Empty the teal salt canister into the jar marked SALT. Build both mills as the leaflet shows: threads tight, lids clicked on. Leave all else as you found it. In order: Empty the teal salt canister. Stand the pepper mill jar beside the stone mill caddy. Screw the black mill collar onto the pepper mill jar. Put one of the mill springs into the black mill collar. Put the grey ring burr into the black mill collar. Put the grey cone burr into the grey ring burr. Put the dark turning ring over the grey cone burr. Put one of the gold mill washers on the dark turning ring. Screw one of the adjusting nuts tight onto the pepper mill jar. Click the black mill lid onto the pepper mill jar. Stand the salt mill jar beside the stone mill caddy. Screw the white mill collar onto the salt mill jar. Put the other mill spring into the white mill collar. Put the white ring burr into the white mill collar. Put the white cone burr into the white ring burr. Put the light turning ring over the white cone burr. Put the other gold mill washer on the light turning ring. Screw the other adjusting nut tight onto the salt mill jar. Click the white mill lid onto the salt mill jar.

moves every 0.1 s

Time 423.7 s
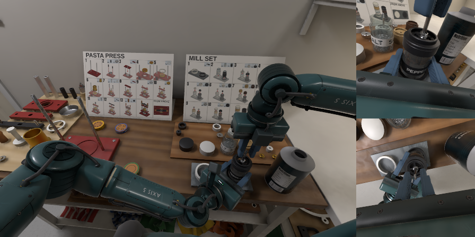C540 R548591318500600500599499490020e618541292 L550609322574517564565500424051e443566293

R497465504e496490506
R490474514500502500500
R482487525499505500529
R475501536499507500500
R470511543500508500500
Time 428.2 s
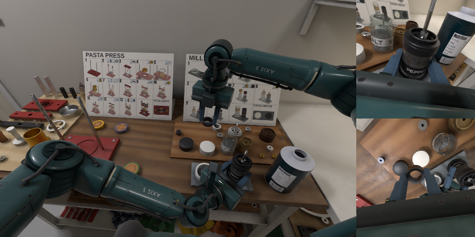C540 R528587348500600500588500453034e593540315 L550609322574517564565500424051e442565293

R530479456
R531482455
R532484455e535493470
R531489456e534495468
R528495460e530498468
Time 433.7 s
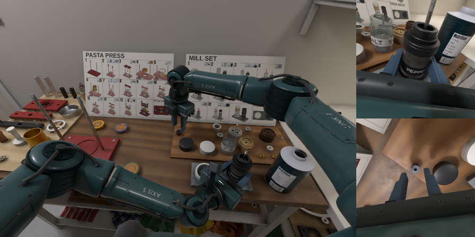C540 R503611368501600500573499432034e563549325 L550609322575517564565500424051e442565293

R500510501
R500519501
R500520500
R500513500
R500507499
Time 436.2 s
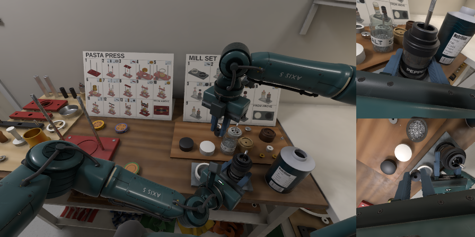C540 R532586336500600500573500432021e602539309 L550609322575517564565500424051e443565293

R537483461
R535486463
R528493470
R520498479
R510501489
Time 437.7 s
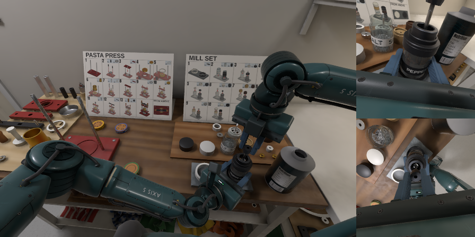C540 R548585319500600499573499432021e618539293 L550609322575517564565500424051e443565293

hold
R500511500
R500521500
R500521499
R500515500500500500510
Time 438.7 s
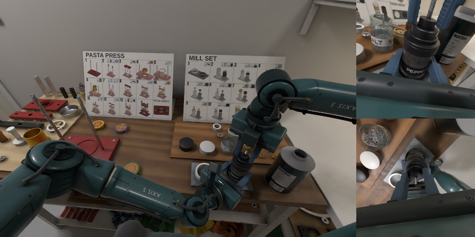C540 R548594319500600499573499432030e618542292 L550609322574517564565500424051e443565293

R500486500
R500474501
R501468502500501500500e498488502 Le500500500
R504472504
R515482514500503500500
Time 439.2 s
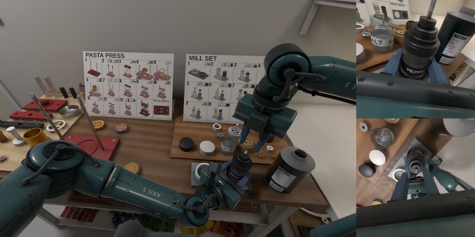C540 R549581320500600499572499431030e618538293 L550609322575517564565500424051e443565293

R525494525500504500539
R533506533500506500500
R536514537500506499500
R537520537500506499500
R537523537500506500500
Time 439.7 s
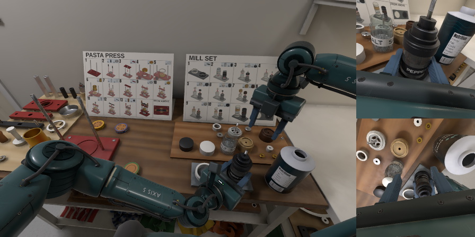C540 R565585336501600499566498425061e621540287 L550609322574517564565500424051e443565293

R536525536501506500500
R536526536501506500500
R535527535501506499500
R534528535501506499500
R531528532501505500500
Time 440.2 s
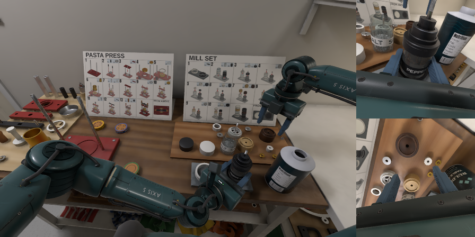C540 R586601355501600499556499417069e621542289 L550609322574517564565500424051e442565293

R527527527501505500500
R518522519
R510515511e496499507
R503507505500501500500e497499504
Re499498502
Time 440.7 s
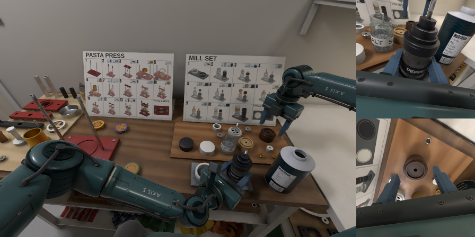C540 R593609362501600499553499415069e618544292 L550609322575517564565500424051e442565293

R500501500
hold
R500502500
R500509500
R500517500
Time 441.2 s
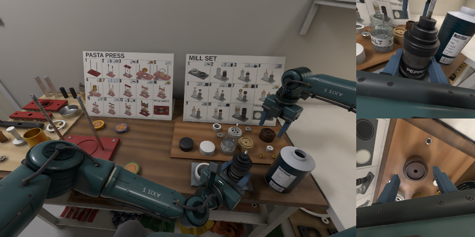C540 R593611362501600499553499415069e618544293 L550609322575517564565500424051e443565293

R500520500
R500518500
R500513500
R500508500
R500504500
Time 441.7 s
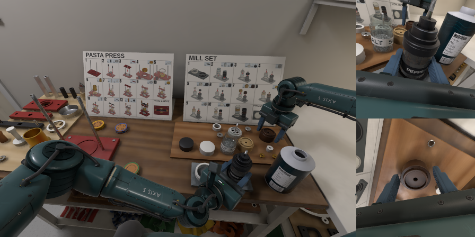C540 R593618362501600499553498415069e617546293 L550609322575517564565500424051e443565293

hold
hold
R500499500501500500460
R500499500501500500460
R500500500500500500460
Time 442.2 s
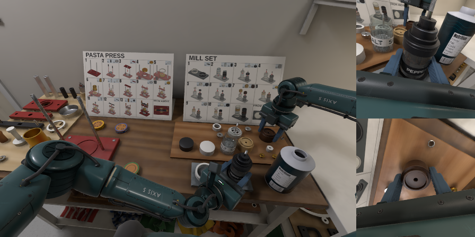C540 R593618362501600500553499415056e617546293 L550609322574517564565500424051e443565293

R499500500500500500460
R499500500500500500490
R500500500500500500490
R500500500500500500490
hold
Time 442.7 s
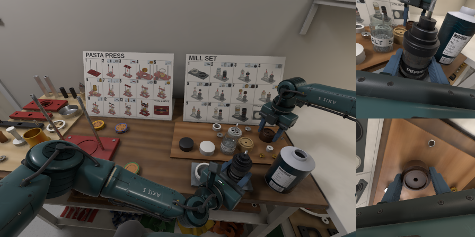C540 R593618362501600500553499415055e617546293 L550609322574517564565500424051e443565293

hold
hold
hold
R500489500
R499477498
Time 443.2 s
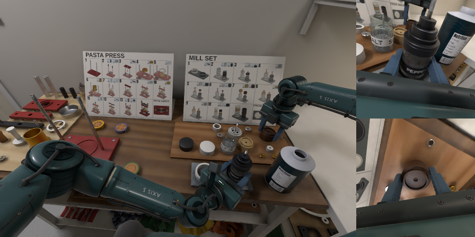C540 R593617362501600500553499415055e618546293 L550609322574517564565500424051e442565293

R491466492
R484463483
R476462476
R472465471499500500500
R469468469
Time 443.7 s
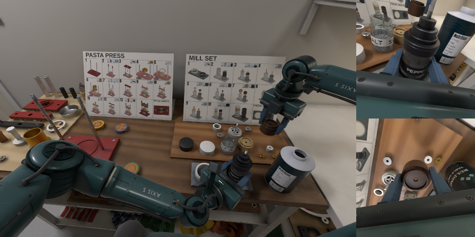C540 R582597352501600500553500415055e621542288 L550609322575517564565500424051e443565293

R468471467
R466472466
R466474466
R465476465
R464479464
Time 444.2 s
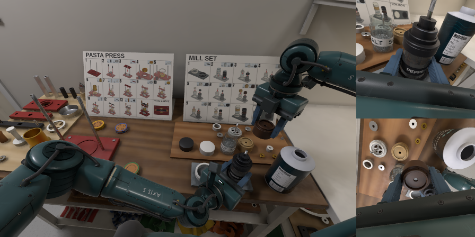C540 R564583334501600500552500415055e622539287 L550609322575517564565500424051e443565293

R464482464
R464486465
R469493470e490492513
R476503476e491494511
R486514486e497502505
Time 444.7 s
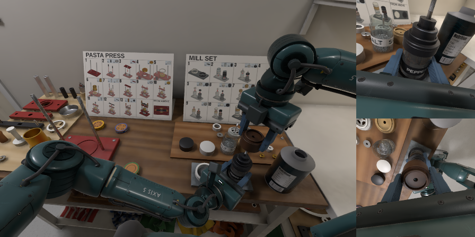C540 R549579319501600500553499415055e618537293 L550609322575517564565500424051e443565293

R495522494e499508501
R499521499e501505498
R500516500
R500508500
hold
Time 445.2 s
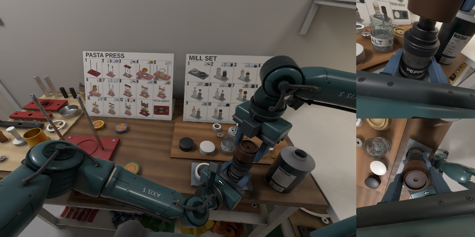C540 R548587319500600499552499415055e618539292 L550609322575517564565500424051e443565293

R500500500
hold
R500501500
R500505500
R500508501
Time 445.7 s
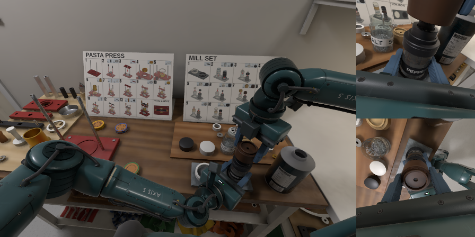C540 R548589319500600499553499415055e618539292 L550609322575517564565500424051e443565293

R500508501
R500506500
hold
R500501500
hold
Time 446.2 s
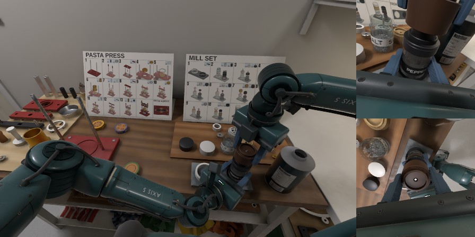C540 R548591319500600499553499415055e618540292 L550609322575517564565500424051e443565293

hold
R500505500
R500509500
R500509500
R500506500
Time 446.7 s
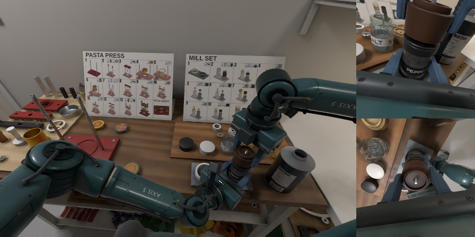C540 R548594319500600499553499415055e618541292 L550609322575517564565500424051e442565293

R500503500
hold
hold
R500501500
R500502500500500500510
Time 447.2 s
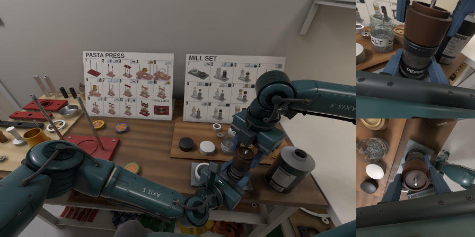C540 R548595319500600499553499415055e618541292 L550609322575517564565500424051e443565293

R500502500500500500509
hold
hold
hold
hold
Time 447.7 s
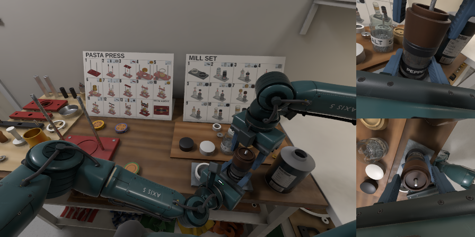C540 R548595319500600499553499415064e618541292 L550609322575517564565500424051e443565293

R500486500
R500472500
R501465501
R505468503
R517480511500502499500
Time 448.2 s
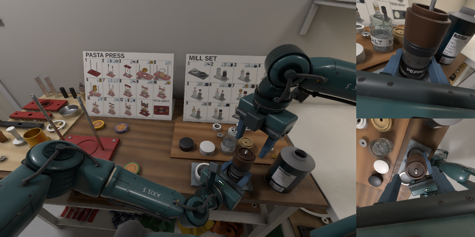C540 R550581320500600500552500415064e618538292 L550609322575517564565500424051e443565293

R529494520500504499467
R538510526500505500500
R541522529500505500500
R540532527500505500500
R537537525500505500500
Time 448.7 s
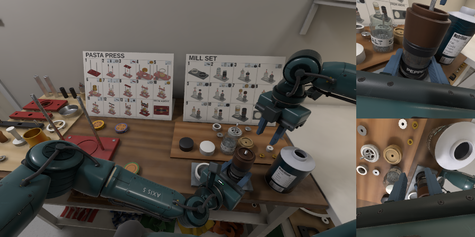C540 R570591333501600499545499411033e624540283 L550609322574517564565500424051e442565293

R530542520500504500500
R523543516500503500500
R513537509
R506526504
R501513502
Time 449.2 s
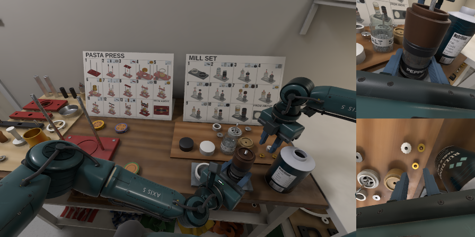C540 R578608338501600499541498409031e625543281 L550609322574517564565500424051e442565293

R500505501
hold
hold
R500499499501486500500
R500499499501471500500
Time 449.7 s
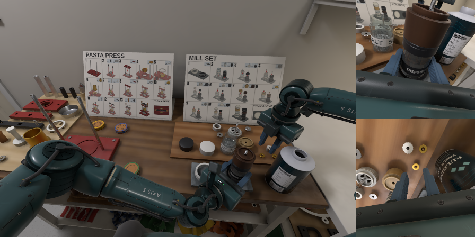C540 R578609338501600499548499412031e625543281 L550609322574517564565500424051e442565293

R500501500500458500500
R500503500499454500500
R500506500500461500500
R500507500500473500500
R500505500500486500500
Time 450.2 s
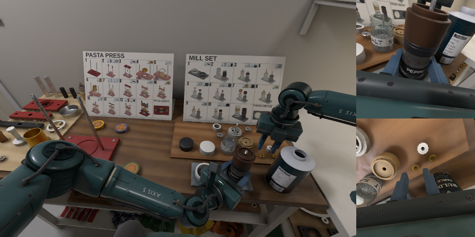C540 R579611338501600499593499463031e625543281 L550609322574517564565500424051e442565293

R500502500500495500500
R500500500
hold
R500501500
R500510500
